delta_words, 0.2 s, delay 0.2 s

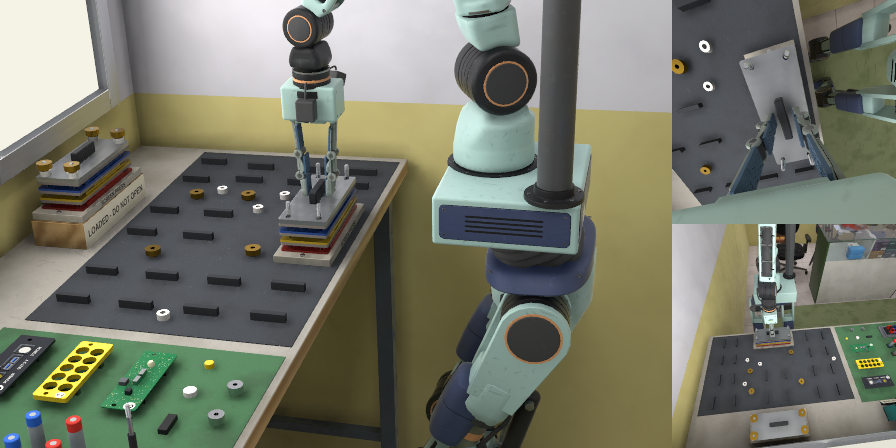R -63 675 1672, 0 100 1, 96 0 -26, 30. Base. Camera 776, -2 41 91, 100 5 0

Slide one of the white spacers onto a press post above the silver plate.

R left 14 up 64 near 17 tipaway 0 B500500500
